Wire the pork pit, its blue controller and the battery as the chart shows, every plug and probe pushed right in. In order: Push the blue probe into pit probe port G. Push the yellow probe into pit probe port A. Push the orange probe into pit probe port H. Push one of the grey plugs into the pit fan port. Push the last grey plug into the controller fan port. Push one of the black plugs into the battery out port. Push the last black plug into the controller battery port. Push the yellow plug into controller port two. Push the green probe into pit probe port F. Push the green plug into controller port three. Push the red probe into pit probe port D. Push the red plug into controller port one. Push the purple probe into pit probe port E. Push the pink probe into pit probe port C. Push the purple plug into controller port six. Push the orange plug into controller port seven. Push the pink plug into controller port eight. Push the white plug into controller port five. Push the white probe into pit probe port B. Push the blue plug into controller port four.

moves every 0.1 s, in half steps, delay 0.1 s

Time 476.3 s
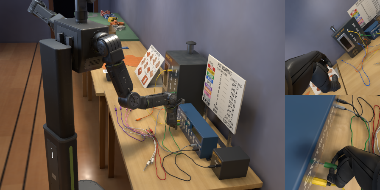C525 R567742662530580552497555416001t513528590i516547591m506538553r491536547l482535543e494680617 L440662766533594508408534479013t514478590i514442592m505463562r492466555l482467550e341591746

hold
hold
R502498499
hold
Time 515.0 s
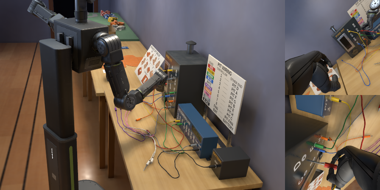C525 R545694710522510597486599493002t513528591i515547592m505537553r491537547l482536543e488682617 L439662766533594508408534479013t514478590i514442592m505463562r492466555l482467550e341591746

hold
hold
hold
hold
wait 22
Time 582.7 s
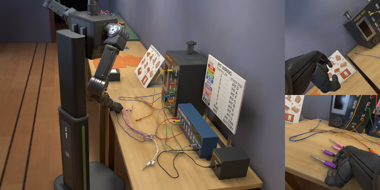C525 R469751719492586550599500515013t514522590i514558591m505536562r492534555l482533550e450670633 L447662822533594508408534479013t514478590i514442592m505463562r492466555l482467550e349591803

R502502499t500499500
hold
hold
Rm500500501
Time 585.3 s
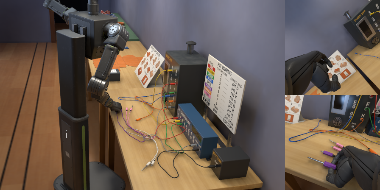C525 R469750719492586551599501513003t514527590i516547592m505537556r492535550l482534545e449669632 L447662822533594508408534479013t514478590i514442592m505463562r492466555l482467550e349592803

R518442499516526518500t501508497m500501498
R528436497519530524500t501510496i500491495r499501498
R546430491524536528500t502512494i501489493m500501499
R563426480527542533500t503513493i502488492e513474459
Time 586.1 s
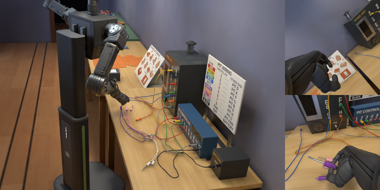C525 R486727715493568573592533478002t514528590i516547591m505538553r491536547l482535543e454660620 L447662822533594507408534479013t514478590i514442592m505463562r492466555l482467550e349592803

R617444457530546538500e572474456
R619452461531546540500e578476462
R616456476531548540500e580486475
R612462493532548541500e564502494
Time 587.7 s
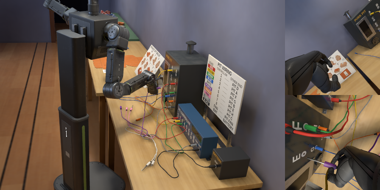C525 R538709728532524592506596473002t514528590i516547591m505538553r491536547l481535543e471678640 L448663822533594507408534479013t514478590i514442592m505463562r492466555l482467550e349592803

hold
R503500498499498503500
R507500500498496508500
R512500500497494514500
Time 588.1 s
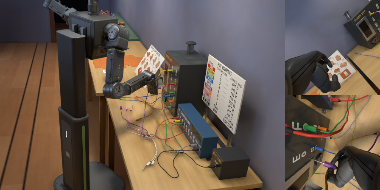C525 R538709728531524592506596473003t514527591i516547592m505538552r491536547l481535542e472678640 L448662822533594507408534479013t514478590i514442592m505463562r492466555l482467550e349592803

R516500500495492519500
R516500500495492519500
R513500499496492516500
hold
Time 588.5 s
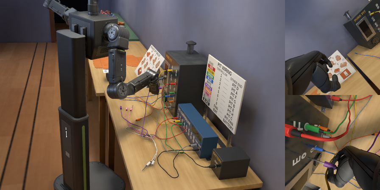C525 R540710728525529592498596471003t514527591i516547592m505538552r491536547l481535542e479678640 L448662822533594507408534479013t514478590i514442592m505463562r492466555l482467550e349592803

hold
hold
hold
R501500502499498503500
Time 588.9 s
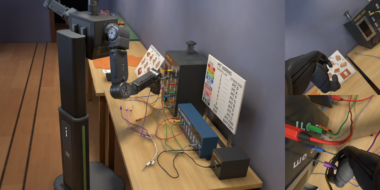C525 R541710728522530593495595470003t514527591i516547592m505538552r491536547l481535542e480678641 L448662822533594507408534479013t514478590i514442592m505463562r492466555l482467550e349592803

R504500502500496504500
R509502504500496504500
R511500503499496503500
R510500501
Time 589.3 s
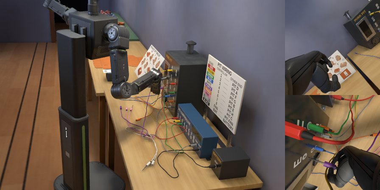C525 R542710729520531593494595470003t514527591i516547592m505538552r491536547l481535542e483678641 L448662822533594507408534479013t514478590i514442592m505463562r492466555l482467550e349592803

R507500500
Rt502510496i502491495
Rt502511495i502489494
Rt502513494i501488493
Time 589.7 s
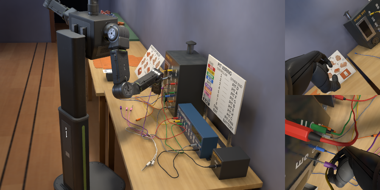C525 R542710729519532593494595469002t514528590i517547592m505538552r491536547l481535542e484678642 L447662822533594508408534479013t514478590i514442592m505463562r492466555l482467550e349592803

Rt503514493i501486492
Rt503516491i502485490
Rt503517490i502483489
hold
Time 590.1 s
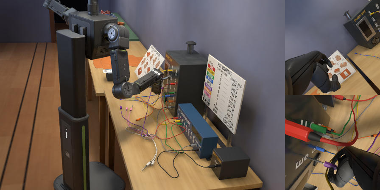C525 R542710729519532593494595469002t513528590i516547592m505538552r491536547l481535542e484678642 L448662822533594508408534479013t514478590i514442592m505463562r492466555l482467550e349592803

R502498499
R496498498
R492498495
R488500496
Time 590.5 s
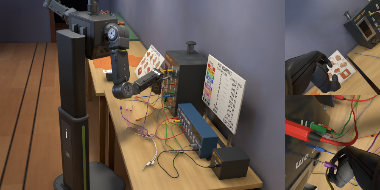C525 R542710729519531593494595469002t513528590i516547592m505538552r491536547l481535542e483678641 L448662822533594507408534479013t514478590i514442592m505463562r492466555l482467550e349592803

R488500496t503513494i502487492
Rt502508497i501491496
hold
Ri501491495
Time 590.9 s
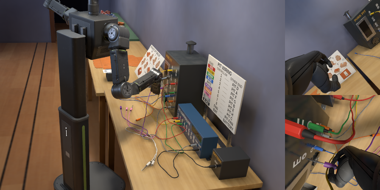C525 R540710729519531593494595469002t513528591i516547593m505538552r491536547l481535542e482678641 L448662822533594507408534479013t514478590i514442592m505463562r492466555l482467550e349592803

hold
hold
hold
hold
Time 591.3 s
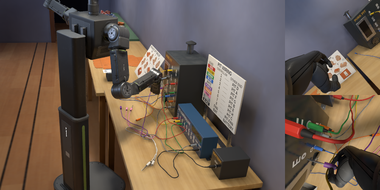C525 R540710729519531593494595469002t513528591i515547593m505538552r491536547l481535542e482678641 L448662822533594507408534479013t514478590i514442592m505463562r492466555l482467550e349592803

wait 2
R501498497501504502500
R500498496499508503500
R500498496499510503500
R500498496499510503500
hold
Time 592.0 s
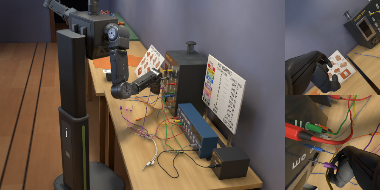C525 R541710728522532592491595469002t513528591i515547593m505538552r491536547l481535542e481678642 L448662822533594507408534479013t514478590i514442592m505463562r492466555l482467550e349592803

hold
R501498497500502500500
hold
hold
R499500498
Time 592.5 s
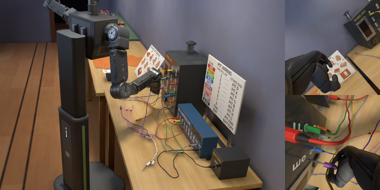C525 R541710728525532591490595469002t513528591i515547593m505538552r491536547l481535542e480679642 L448662822533594507408534479013t514478590i514442592m505463562r492466555l482467550e349592803

hold
R503500498499498503500
R506498499
R512498500
R512498500
R510500501
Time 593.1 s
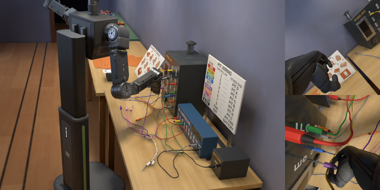C525 R542710729524533591489594469002t513528591i515547593m505538552r491536547l481535542e482679643 L448662822533594507408534479013t514478590i514442592m505463562r492466555l482467550e349592803

R506500499
hold
hold
hold
R504498500499498503500
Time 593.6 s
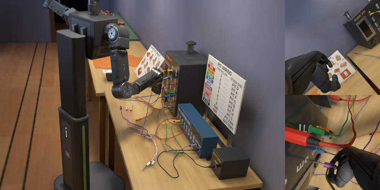C525 R543710729524533591489594469002t513528591i515547593m505538552r491536547l481535542e483679643 L448662822533594507408534479013t514478590i514442592m505463562r492466555l482467550e349592803

R509498499
R514498501
R516498500499502503500
R514498501500506500500
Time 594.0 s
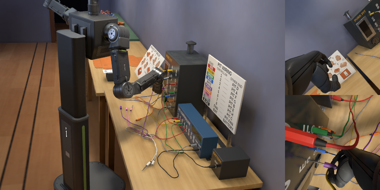C525 R545710729522534591488594468002t513528591i515547593m505538552r491536547l481535542e485679644 L448662822533594507408534479013t514478590i514442592m505463562r492466555l482467550e349592803

R512498500499512498500
R508500502500518496500
R505500501501522495500
R504500500501520495500
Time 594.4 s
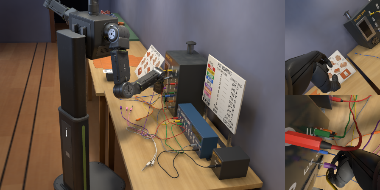C525 R547710729530533589487594469002t513528591i515547593m505538552r491536547l481535542e483680646 L448662822533594507408534479013t514478590i514442592m505463562r492466555l482467550e349592803

R503498498502518496500
R503498498501512497500
hold
Rt503510495i502490494
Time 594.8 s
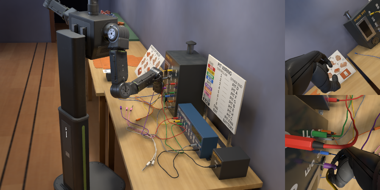C525 R547710729538532587487595471002t512528591i515547593m505538552r491536546l481535542e480681648 L447662822533594507408534479013t514478590i514442592m505463562r492466555l482467550e349592803

Rt503512494i502488493
Rt504514493i503487491m500500501
Rt504515492i503485490
R503498498495500499500t505517490i503483488
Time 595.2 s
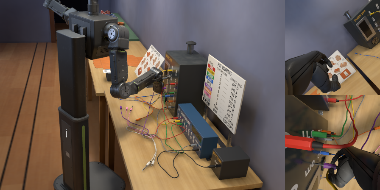C525 R548710729538532587487595471002t512528591i515547592m505538553r491536546l481535542e480681648 L448662822533594507408534479013t514478590i514442592m505463562r492466555l482467550e349592803

R506500499484500496500t505518489
R509500499486500497500
R510500501502500499500t505518490
R510500501519500505500
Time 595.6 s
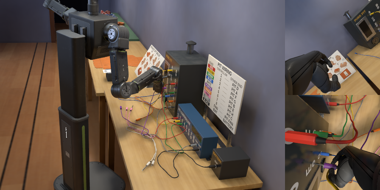C525 R548710730539536585488593465002t511528591i515547592m505538553r491536546l481535542e481681649 L447662822533594507408534479013t514478590i514442592m505463562r492466555l482467550e349592803

R509500499530500507500
R508502498
R506500499503502501500
R507498500484502496500
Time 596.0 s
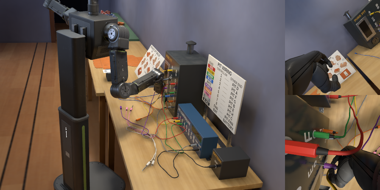C525 R549710730538528588485596476002t511528591i515547592m505538553r491536546l481535542e480681648 L448662822533594507408534479013t514478590i514442592m505463562r492466555l482467550e349592803

R507498500470500493500
R507500500478500495500
R509500499497500499500
R510500501519500505500
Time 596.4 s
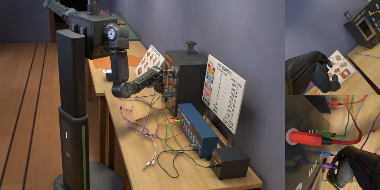C525 R550710730539536585488593465002t511528590i515547592m505538553r491536546l481535542e482681650 L447662822533594507408534479013t514478590i514442592m505463562r492466555l482467550e349592803

R510500501530500507500
hold
R509502499503500501500
R512502500482500494500
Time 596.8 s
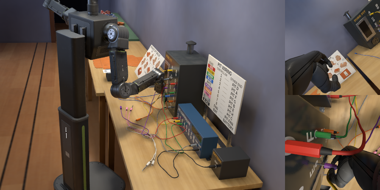C525 R550710730538527588485596477001t511528590i515547592m505538553r491536546l481535542e481681649 L447662822533594508408534479013t514478590i514442592m505463562r492466555l482467550e349592803

R512500500470500493500
R513500502
R511500503497500499500
R511500503519500505500
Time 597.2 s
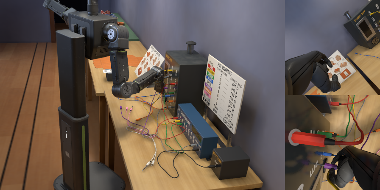C525 R550710730538537585488593465001t511528590i516547592m505538553r491536546l481535542e483681651 L447662822533594508408534479013t514478590i514442592m505463562r492466555l482467550e349592803

R511500503530500507500
R513500502
R513502502503500501500
R513502502488500496500
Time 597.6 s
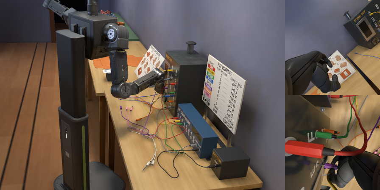C525 R550710730537528588485596476001t510528590i516547591m505538553r491536546l481535542e481681650 L447662822533594508408534479013t514478590i514442592m505463562r492466555l482467550e349592803

R513502502
hold
hold
hold
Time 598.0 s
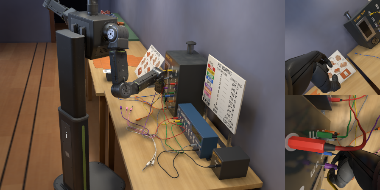C525 R550710730538532587487595471001t510528590i516546591m505538553r491536546l481535542e482681650 L447662822533594508408534479013t514478590i514442592m505463562r492466555l482467550e349592803

R513502502497500499500
R513504502489500497500
R514502501482500497500
R514502503492500498500
R515500505509500504500
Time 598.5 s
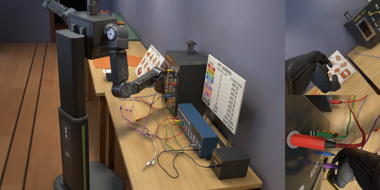C525 R550710730538537585488593465001t510528590i516546591m505538553r491536546l481535542e483682651 L447662822533594508408534479013t514478590i514442592m505463562r492466555l482467550e349592803

R513500506525500506500
R511500503530500507500
R510502501514500503500
R512502500492500498500
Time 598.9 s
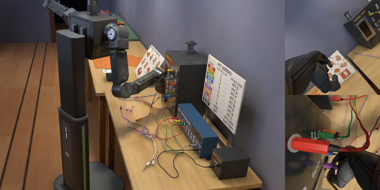C525 R551710731538528588485596476001t511528590i516546591m505538553r491536546l481535542e481682650 L447662822533594508408534479013t514478590i514442592m505463562r492466555l482467550e349592803

R513502502475500494500
R513500502471500494500
R511500503487500498500
R511500503505500501500
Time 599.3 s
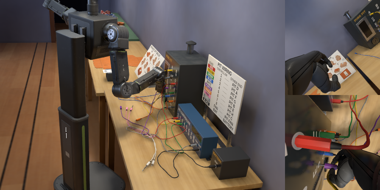C525 R552710731538537585487593465001t511528590i516546591m505538553r491536546l481535542e484682652 L447662822533594508408534479013t514478590i514442592m505463562r492466555l482467550e349592803

R511502503514500503500
hold
hold
hold
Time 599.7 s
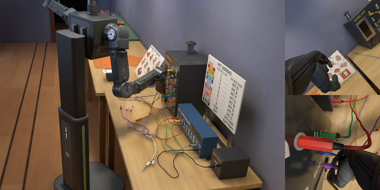C525 R552710731538533587486594470001t511528590i516546591m505538553r491536546l481535542e483682652 L447662822533594508408534479013t514478590i514442592m505463562r492466555l482467550e349592803

hold
R510500501507500500500
R513500502518498503500
R515500502
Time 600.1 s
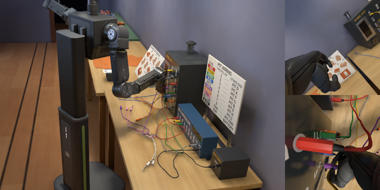C525 R552710731537530588485595473001t511528590i516546591m505538553r491536546l481535542e483682651 L447662822533594508408534479013t514478590i514442592m505463562r492466555l482467550e349592803

R515500502500500500500
R513500502482500497500
R513502502470500493500
R513502502
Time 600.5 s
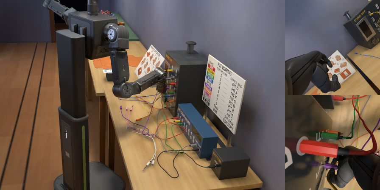C525 R553710731537534586486594469001t511528590i516546591m505538553r491536546l481535542e484682652 L447662822533594508408534479013t514478590i514442592m505463562r492466555l482467550e349592803

R514500503497500499500
R514500503518500506500
R514500503530500507500
R513502502
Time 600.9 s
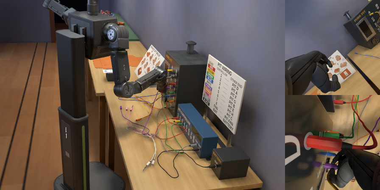C525 R554710731537532587485595472001t511528590i516546591m505538553r491536546l481535542e484682653 L447662822533594508408534479013t514478590i514442592m505463562r492466555l482467550e349592803

R514502501503500501500
R513502502484500496500
R513500502470500493500
R513500502478500495500
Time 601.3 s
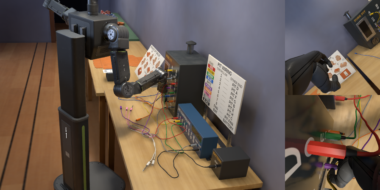C525 R555710731537534586486594469001t511528590i516546591m505538553r491536546l481535542e485682653 L447662822533594508408534479013t514478590i514442592m505463562r492466555l482467550e349592803

R515500502497500499500
R513500502513500502500
R513502502
R510500501508500502500
